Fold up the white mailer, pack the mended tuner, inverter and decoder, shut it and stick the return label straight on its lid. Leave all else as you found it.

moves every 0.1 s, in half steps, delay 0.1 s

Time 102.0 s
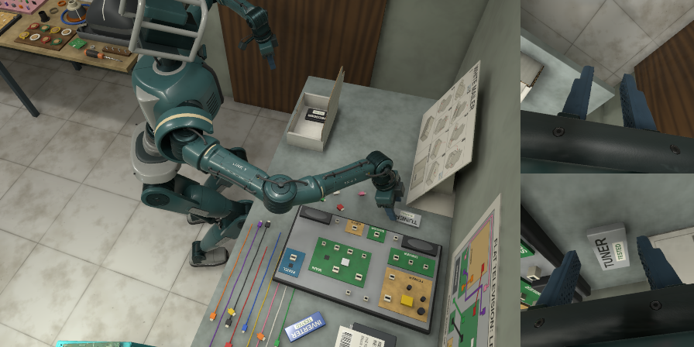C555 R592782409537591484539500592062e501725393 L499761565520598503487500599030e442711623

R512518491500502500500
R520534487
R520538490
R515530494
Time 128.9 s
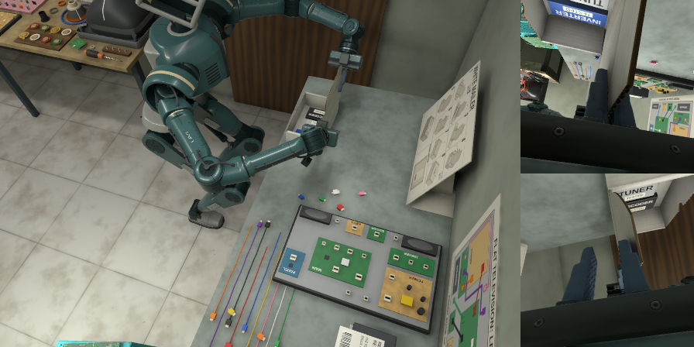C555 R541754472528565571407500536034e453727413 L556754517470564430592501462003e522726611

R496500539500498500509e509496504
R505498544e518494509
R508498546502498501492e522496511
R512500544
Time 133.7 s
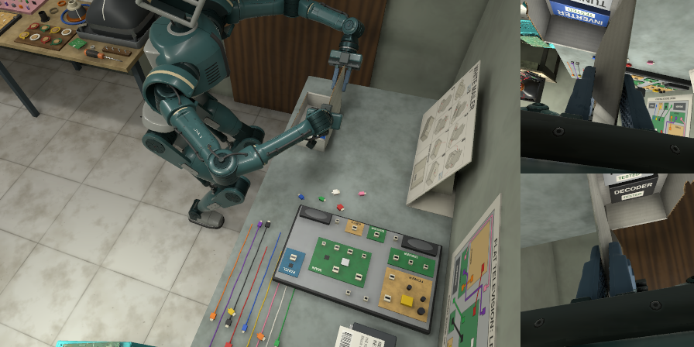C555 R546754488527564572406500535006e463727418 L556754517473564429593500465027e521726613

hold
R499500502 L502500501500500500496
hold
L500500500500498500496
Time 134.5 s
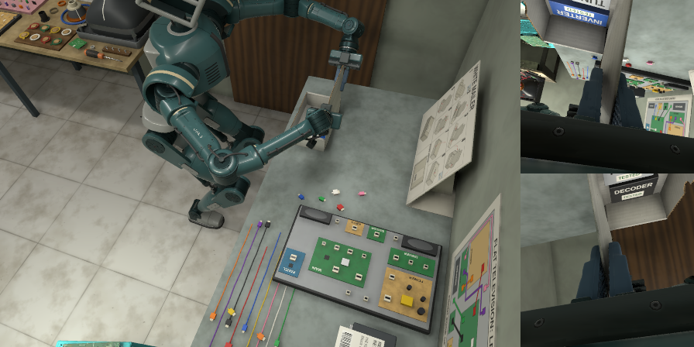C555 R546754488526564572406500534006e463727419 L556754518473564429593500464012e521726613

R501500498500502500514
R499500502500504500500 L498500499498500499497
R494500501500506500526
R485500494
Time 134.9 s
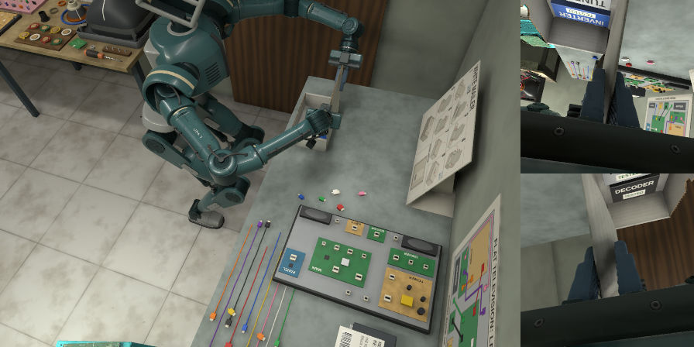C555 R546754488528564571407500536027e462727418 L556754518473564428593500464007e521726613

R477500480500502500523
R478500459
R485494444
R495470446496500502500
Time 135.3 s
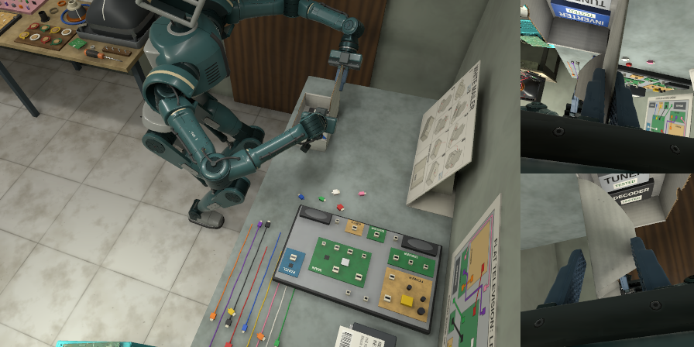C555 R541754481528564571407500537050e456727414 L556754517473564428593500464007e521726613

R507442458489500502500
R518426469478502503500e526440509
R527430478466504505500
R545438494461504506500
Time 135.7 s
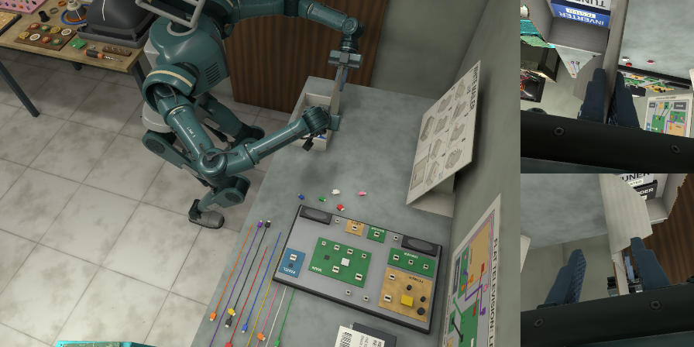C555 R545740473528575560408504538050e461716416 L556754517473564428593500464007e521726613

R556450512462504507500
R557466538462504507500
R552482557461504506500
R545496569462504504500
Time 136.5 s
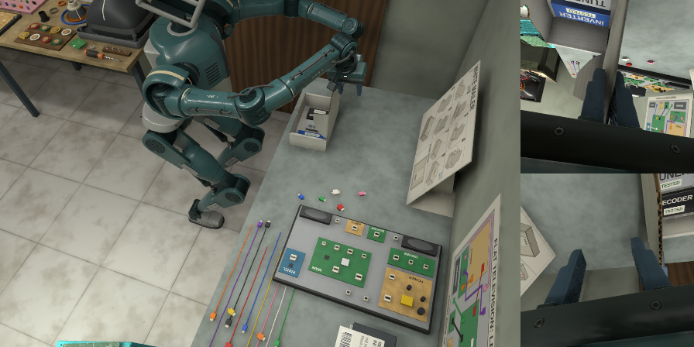C555 R564733496522597510409517537050e488695454 L556754517473564428593500464007e521726613

R530502573464504505500
R508502549478502503500
R484500525
R467500510
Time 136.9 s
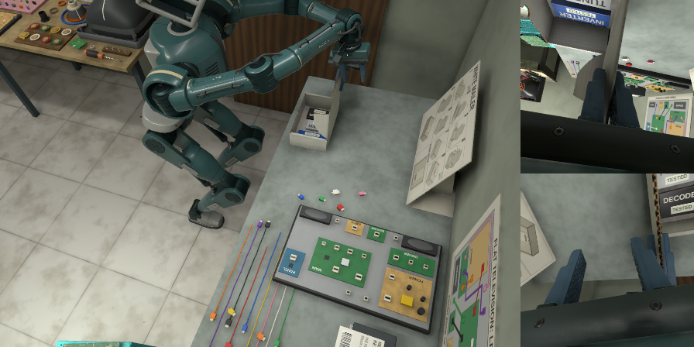C555 R566733507519598492409520536050e492693473 L556754518473564428593500464007e521725613

R462500514
R460506517500500500500
R461514516
R462526517 L506500499
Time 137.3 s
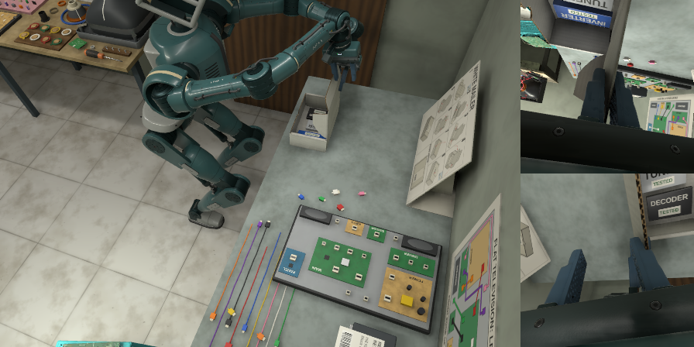C555 R558733509521598492409522536049e491693466 L555754518472564429593500463008e521725613

R468538516e499508482 L507500500499496502512
R479548512e501510488 L508500506499498502500
R490548507e503516492 L509500514499500502527
R499536502 L504500525
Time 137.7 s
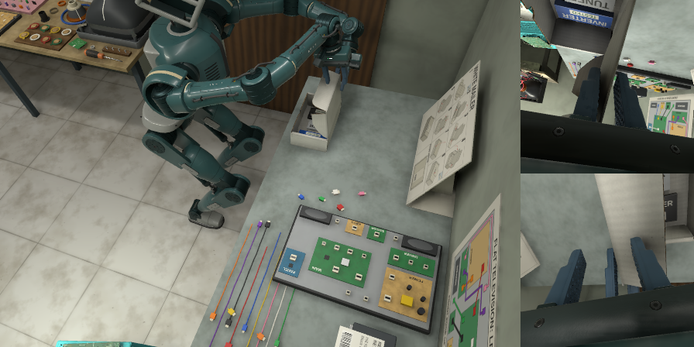C555 R554741512520598492409521536050e491694462 L556754519472564429593500463026e521725614

L504500535502500501524
L512500547
L521504556503500500540
L504528558511498496535
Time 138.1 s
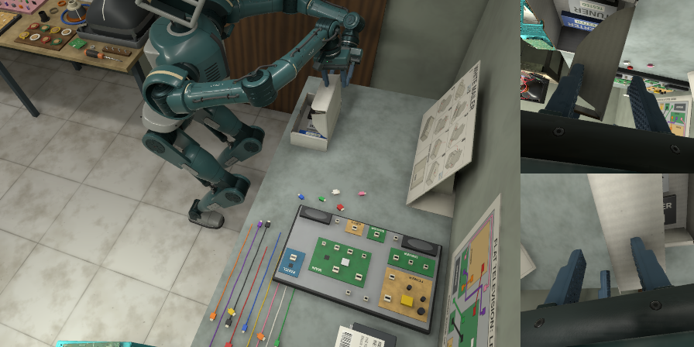C555 R553742512519598492409521536050e491695462 L559755528472565429593500463058e519726619

L476552555520500493500
L453566532526500489500
R500508500 L446568509526500489500e488496526
R490512503500500497500 L455564496526500489500
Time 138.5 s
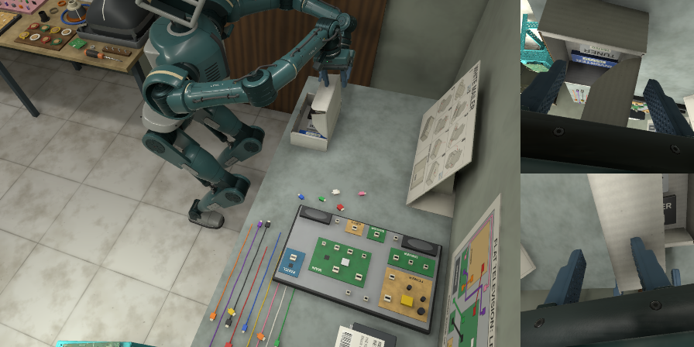C555 R553742512519598492409521536050e491695462 L551767536477577441593500463085e516726627

R480516507498500496500 L472556494524500491500
R469522512498500493500 L488546496516500495500
R462528514498500493500 L498536499
R457536517496500492500 L500522500
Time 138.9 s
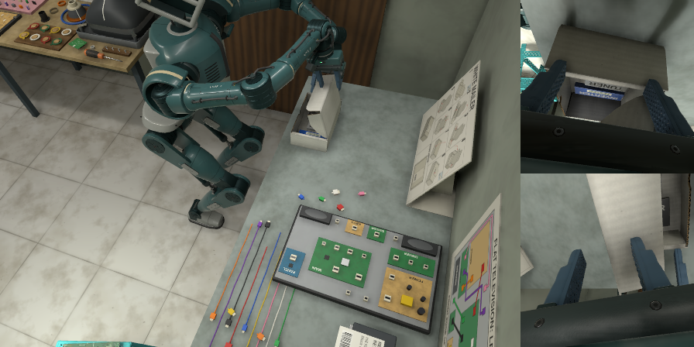C555 R546746515524597491410526535050e490695459 L547776535481584450593499464084e516726626

R460544517496500492500
R460550517496500492500
R466550515498500493500
R481534508
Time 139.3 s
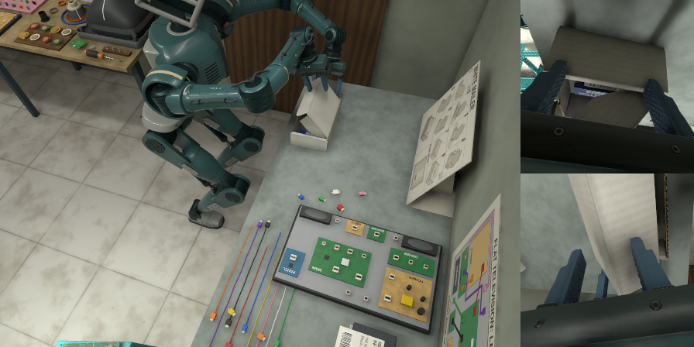C555 R537753518529595488412531535050e490696457 L547776535481584449593499464084e516727626

hold
R504508501
hold
R506510499498500499500
R503524500498498496500 L499518502
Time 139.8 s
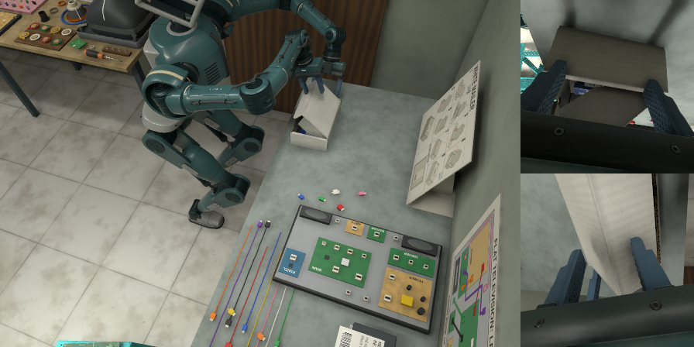C555 R536755518529595488412531535050e490697456 L547776535481584449593499464084e516727626

R501542498499496494500 L500520500
R502548497e502516497
R502546497
R505540496498500499500 L500520503
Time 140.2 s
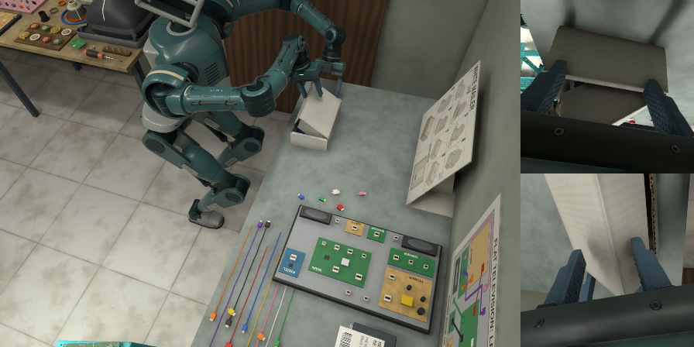C555 R535762519532594489412534533050e490700456 L547776535481584449593499464085e516727626

R504534498
R506530499
R503526500 L496520502
R503522500
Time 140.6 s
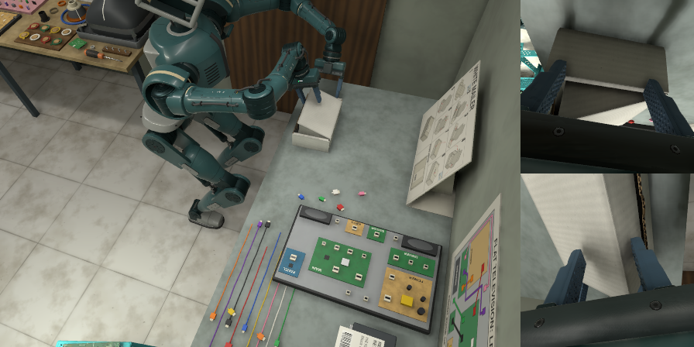C555 R534768519531594488411533532050e491703456 L547776535482584449593498464085e516727626

R500518500500500497512
R495514504
R489512504500500500519
R485516506
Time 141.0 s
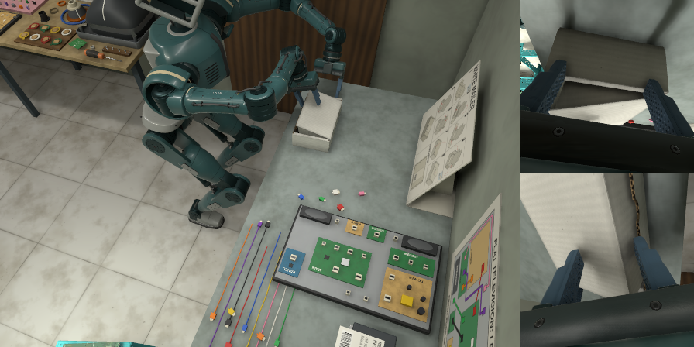C555 R532771520532594489412534532069e491704456 L547776535482584449593498464085e516727626

R488522503
R492526504
R494528501
R497526500
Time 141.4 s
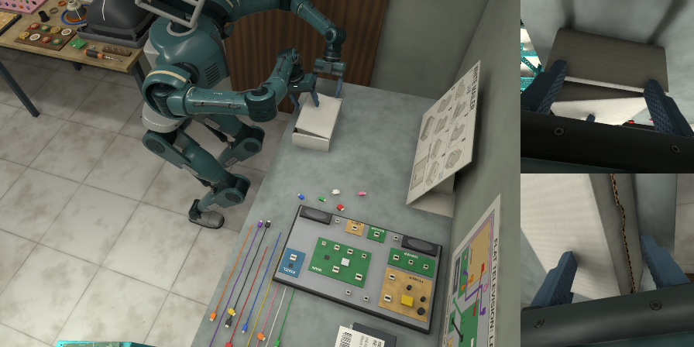C555 R530775520532594488412534532070e492706457 L547776535482584449593498464085e516727626

R500524500
R500518500
R500512500
hold
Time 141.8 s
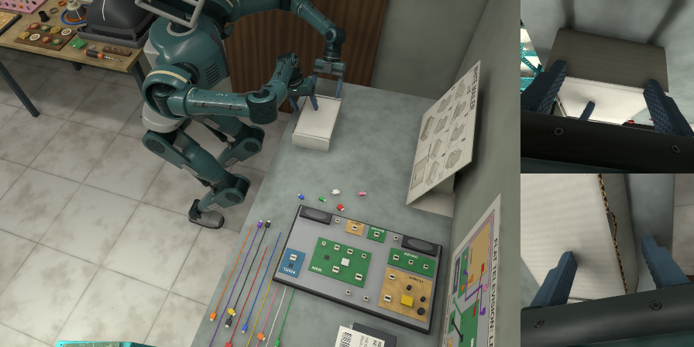C555 R530779520532594488412534532070e492708457 L547776535482584449593498464085e516727626

R500506500
hold
hold
R496462499e496472499
R491422496e489448492 L496514505
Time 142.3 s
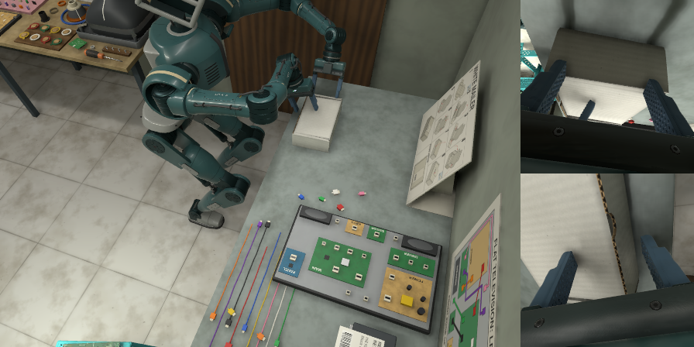C555 R530776520532594488412534532070e492706457 L547776535482584449593498464085e516727626

R500406473498502499500 L502484521
R509424444500504497460 L507450540e494472518
R520452420498506493500 L513432560e484466535
R528476406496510489500 L512444577e475474546
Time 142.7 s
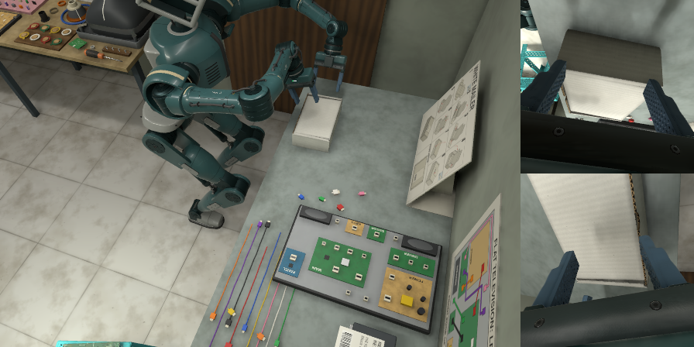C555 R531760510535593487414537534057e486697448 L549768543481585450593500464085e514723631

R532490401494512485500 L511466588e470486550
R532492401494512485500 L512476594e469490547
R532490401494512485500 L511480596e465488546
R532492401494512485500 L511484596
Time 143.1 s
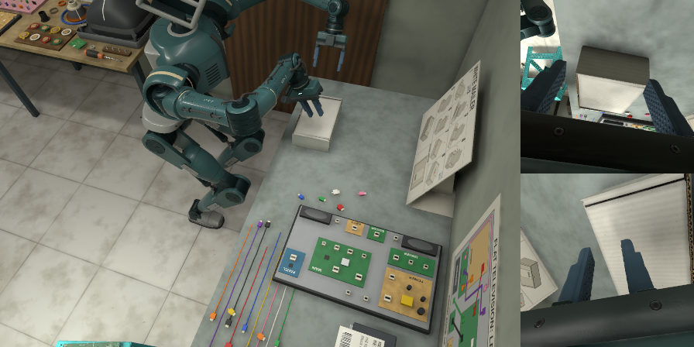C555 R538758488542588479421547540030e478697435 L551762562481585450593500464085e507720641

R533492400494512485500 L511482596
R530496407495512486500 L511484596
R519496442497508490500 L511484596
L510484590
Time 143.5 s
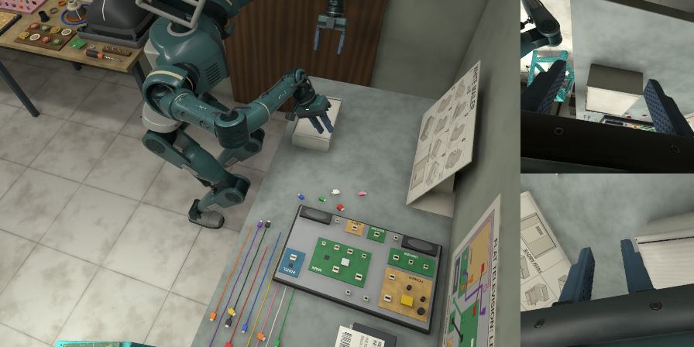C555 R544756470549583473429555544030e471698427 L554758583481585450593500464085e500719649

L505490556
L503496520
R500500500
hold
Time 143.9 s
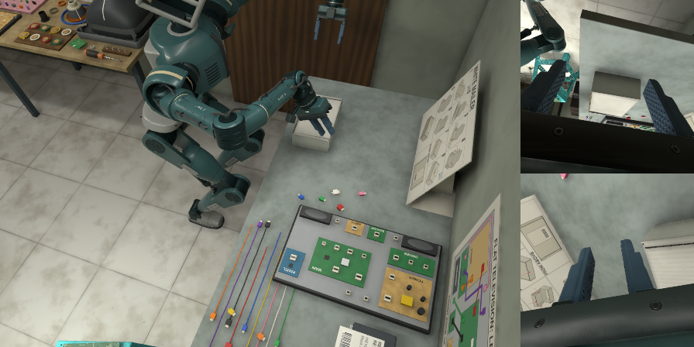C555 R544756470549583473430556544030e471698427 L555757590480585450593500463085e498719651

hold
hold
hold
L501500498
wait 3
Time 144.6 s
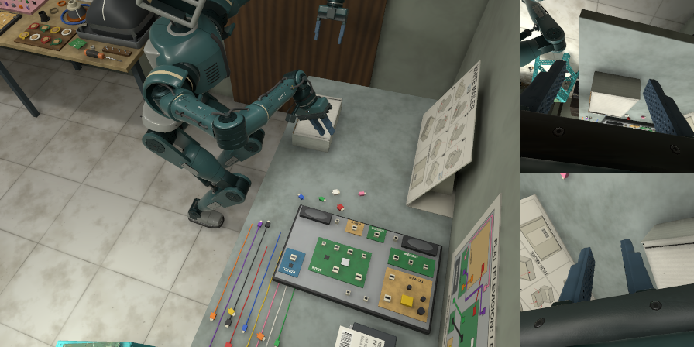C555 R544756470549583473430556544030e471698427 L555757590480585450593500463085e498719650

B500499501
B499495504
B498490508
B497486512
L498500499 B496481515
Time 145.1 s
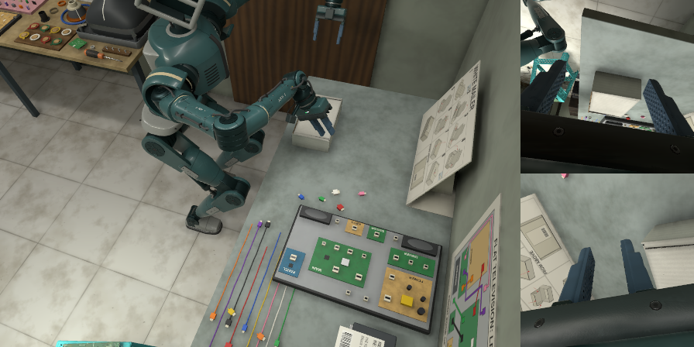C555 R543756469549583474429556542030e472698425 L552757590482585450594500465085e494719649

B496477519
B495472522
B495469525
B494467527
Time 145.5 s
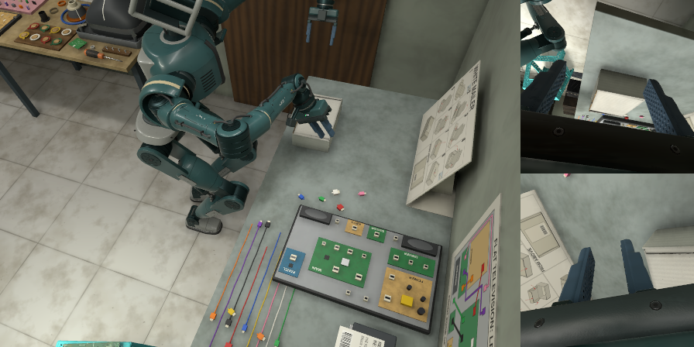C555 R543756467551583477426556538030e474698418 L544757587485585449596500472085e483719643

B494465529
B493463530
B493462531
B494462531
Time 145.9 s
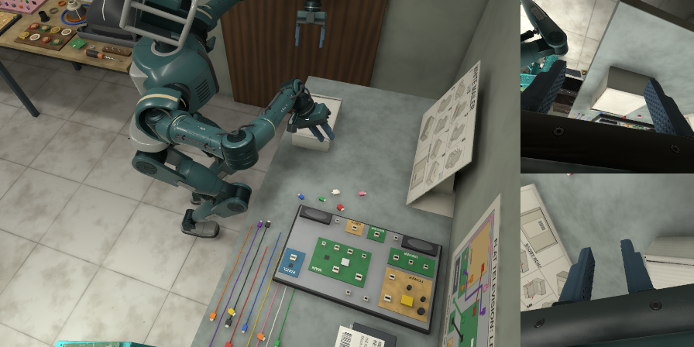C555 R543756463553583482423556531030e479698408 L533757583489585448598500480085e467719633

B494463531
B494464530
B494466529
B494468527
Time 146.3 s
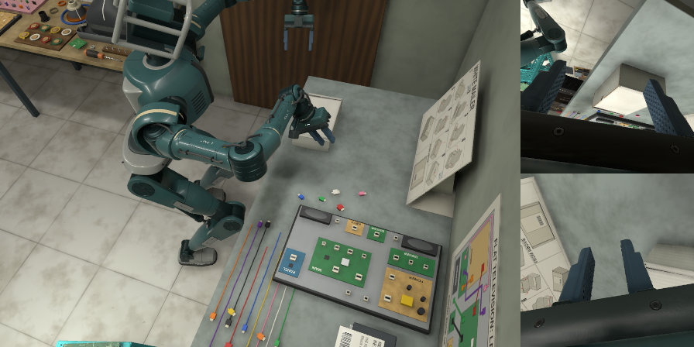C555 R543756460554583486421556524030e484698399 L522757579494585447599500489085e452719623

B494471524
B495474521
B496478518
B497482515
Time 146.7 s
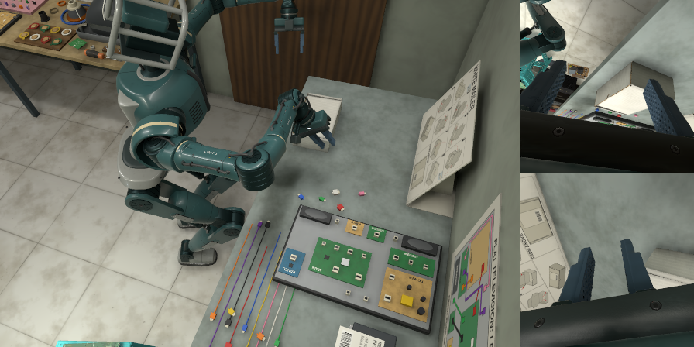C555 R543756458555583490419556519030e488698393 L515757575498585447600500496085e442719614

B498487511
B498492507
hold
hold
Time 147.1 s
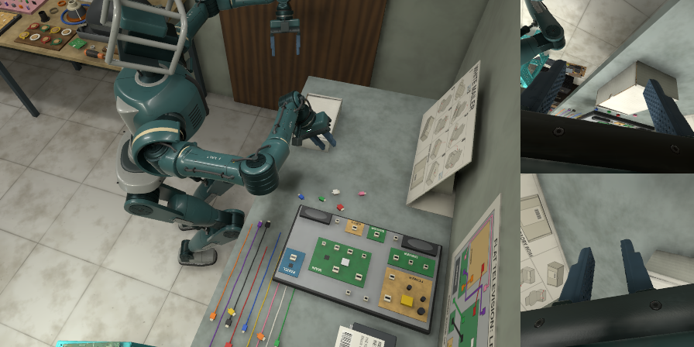C555 R543756457555583491419556517030e490698391 L512757573499585447600500498085e438719611

hold
hold
hold
R502500454
R504500408500502497500
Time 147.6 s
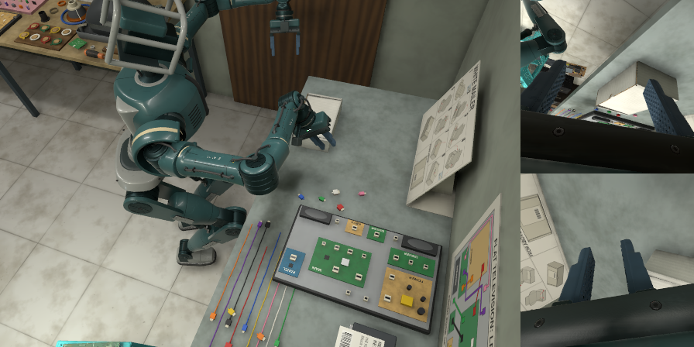C555 R543756454555583491419556516030e489699389 L512757574499585447600500498085e438719611

R505500386498504493500
R505500391497504490500e443510422
R505500391496504489500
R504500388496504489500
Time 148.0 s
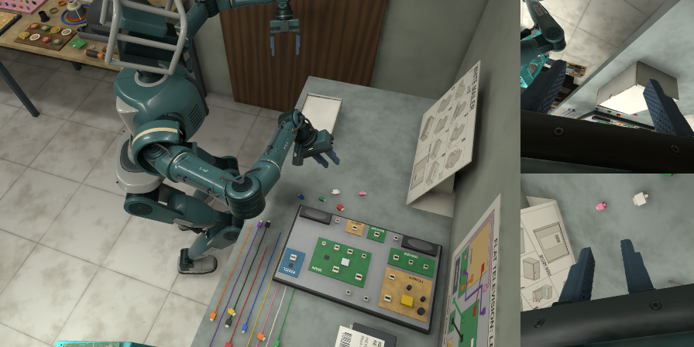C555 R544756433559580489422560518030e476702371 L512757573499585447600500498085e438719611

R504502388497504490500
R505500391497504490500
R499502392496504489500
R495504391496506489500
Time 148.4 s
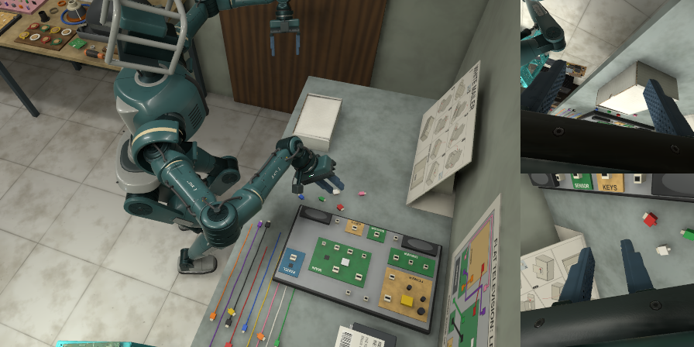C555 R545756409565575485428567518030e461708358 L512757573499585447600500498085e438719611

R487506390496506489500
R482506391496504489500
R476508392497504490500
R471510396498504489500
